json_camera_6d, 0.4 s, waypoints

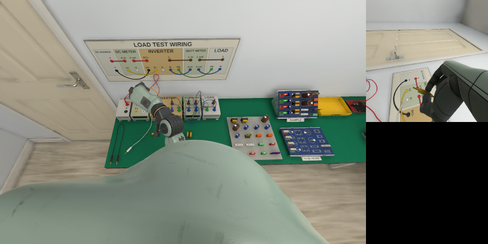R -188 -145 673, -16 -55 82, -82 -39 -42, 0, tips 22 43 128, 25 65 131, 8 54 76, -14 52 67. Base. Head 15 61. Camera 884, 0 -48 -88
{"arm": {"position": [-0.188, -0.145, 0.673], "rotation": [-0.548, 0.741, 0.389, -0.822, -0.390, -0.416], "gripper": 0.000, "thumb": [0.022, 0.043, 0.128], "index": [0.025, 0.065, 0.131], "middle": [0.008, 0.054, 0.076], "ring": [-0.014, 0.052, 0.067]}, "base": [0.000, 0.000, 0.000], "head": [0.263, 1.072]}

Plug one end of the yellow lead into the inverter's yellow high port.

{"arm": {"position": [-0.177, -0.146, 0.745], "rotation": [-0.471, 0.708, 0.526, -0.876, -0.446, -0.183], "gripper": 0.000, "thumb": [0.025, 0.065, 0.115], "index": [0.030, 0.044, 0.115], "middle": [0.008, 0.054, 0.075], "ring": [-0.014, 0.052, 0.067]}, "base": [0.000, 0.000, -0.001], "head": [0.265, 1.072]}
